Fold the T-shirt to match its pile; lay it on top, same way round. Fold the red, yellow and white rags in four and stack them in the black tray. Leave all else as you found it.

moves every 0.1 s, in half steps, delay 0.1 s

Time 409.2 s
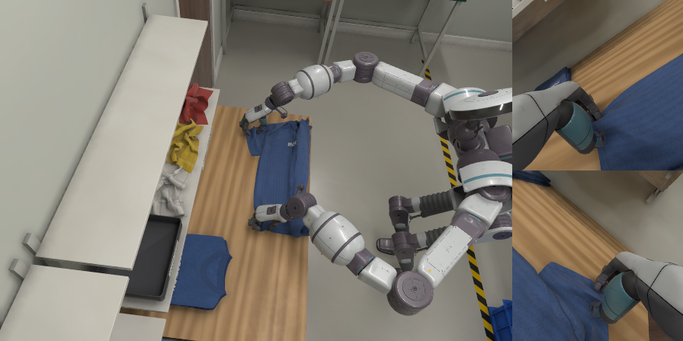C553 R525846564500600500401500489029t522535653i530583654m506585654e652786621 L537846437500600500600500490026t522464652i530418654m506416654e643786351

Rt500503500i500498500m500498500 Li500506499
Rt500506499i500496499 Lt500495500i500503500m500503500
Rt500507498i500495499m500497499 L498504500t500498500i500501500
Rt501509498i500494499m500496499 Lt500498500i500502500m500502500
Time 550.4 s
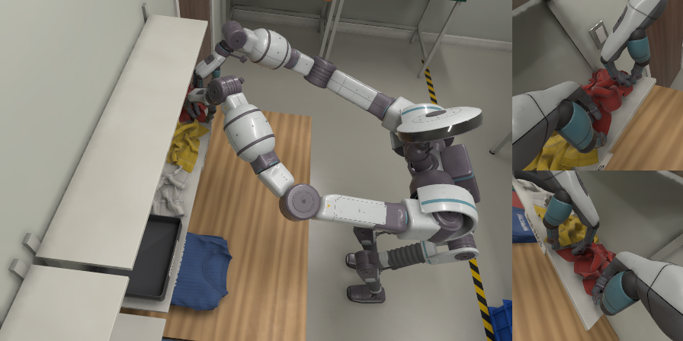C553 R472772551498600499410497456000t523556649i530568653m506566652e593770588 L470770513498600501586502449029t522466653i530416654m506417654e556757413

L497502503500492500500t499500500i500499500m500499500
L498502502500496502500t500496500i500502500m500501500
L498504502t500502500i501500500e501496496
L500508500t500502500i500501500e499498496
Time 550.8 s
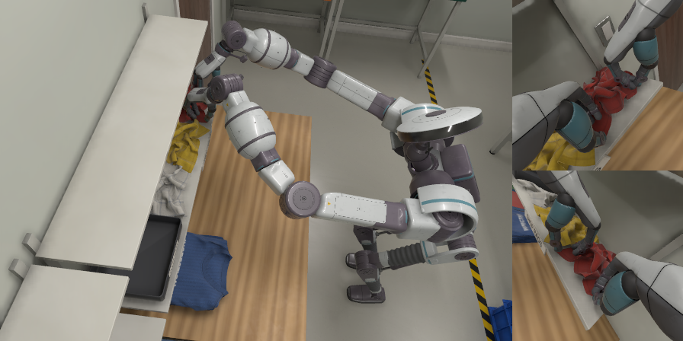C553 R472772551498600499410497456000t523556649i530568653m506566652e593770588 L469771514497600501590503456026t522464653i530418654m506417654e556756414

L500510500e499502496
Lm500499500
Rm500496499
Lm500499501
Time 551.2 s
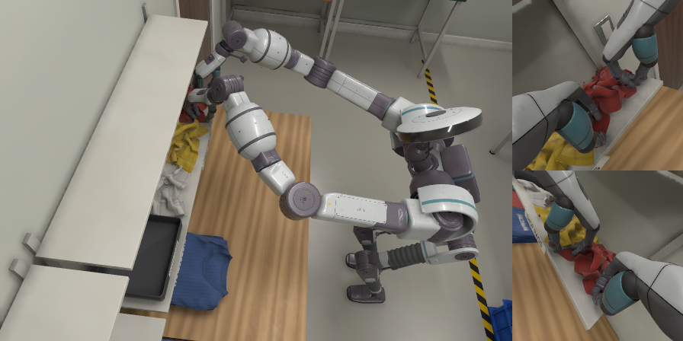C553 R472772551497600499410497456000t523556649i530568653m506565653e593770588 L469771514497600501590503456028t521466653i530418654m506418655e556756413

Ri500488495 Lt500501501
hold
Rt501513495
L498506502
Lt500499500i500501500m500502500
Rm500496498 Lt500497500
Lt500493498i500503499m500502499
Lt501491498i500505499m500503499
Lt501491498i500505499m500503499
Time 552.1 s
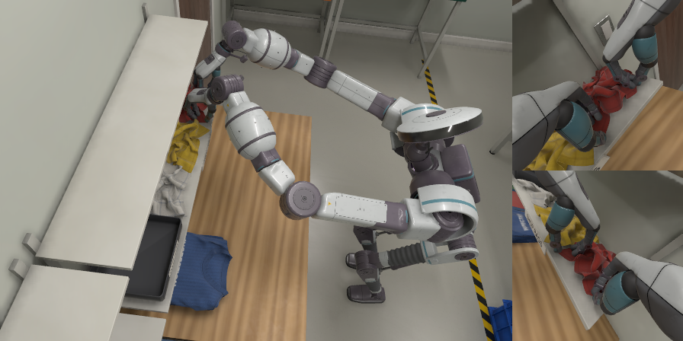C553 R472772551497600499410497456000t522556649i531568653m506565653e593770588 L469771514497600501590503456021t521462653i530420654m506420654e556757413

Lt501490498i500506499m500504499
Lt501489497i500507498m500504499
Lt501488497i500508498m500505499
Lt501490497i500507498m500505499
